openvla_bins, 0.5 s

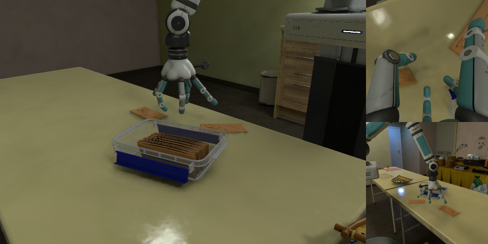R -12 -57 922, 2 92 38, -45 35 -82, 82, tips 0 -49 146, 109 -35 133, 29 40 146, -29 40 146, -113 -37 129. Camera 357, -3 -92 -38

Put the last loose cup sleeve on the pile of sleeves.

207 146 87 126 70 103 133 128 128 128 129 127 127 128 128 128 128 128 128 128 128 128
